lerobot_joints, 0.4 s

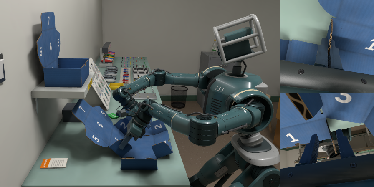R joints 92 15 -98 65 -51 109 -122, 422 -64 67, -67 3 -74, -5 -100 0, 35. L joints 95 42 -97 107 62 -72 69, 551 154 63, 54 -2 -84, -4 -100 0, 2. Torso joints 267. Base. Camera 543 1200 627, -6 -95 -30, -100 5 2
{"right_j1.pos": 92.0, "right_j2.pos": 14.6, "right_j3.pos": -97.8, "right_j4.pos": 65.2, "right_j5.pos": -50.7, "right_j6.pos": 109.0, "right_j7.pos": -122.5, "right_grip.pos": 32, "left_j1.pos": 94.6, "left_j2.pos": 41.9, "left_j3.pos": -96.6, "left_j4.pos": 107.2, "left_j5.pos": 61.6, "left_j6.pos": -71.9, "left_j7.pos": 68.6, "left_grip.pos": 2, "t1.pos": 266.8, "forward.pos": 0.0, "left.pos": 0.0, "turn_left.pos": 0.0}

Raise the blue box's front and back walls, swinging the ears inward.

{"right_j1.pos": 102.8, "right_j2.pos": 10.7, "right_j3.pos": -103.6, "right_j4.pos": 57.0, "right_j5.pos": -57.1, "right_j6.pos": 103.0, "right_j7.pos": -131.3, "right_grip.pos": 32, "left_j1.pos": 94.4, "left_j2.pos": 41.8, "left_j3.pos": -96.7, "left_j4.pos": 107.1, "left_j5.pos": 61.4, "left_j6.pos": -71.6, "left_j7.pos": 68.4, "left_grip.pos": 0, "t1.pos": 267.4, "forward.pos": 0.1, "left.pos": 0.0, "turn_left.pos": 0.0}
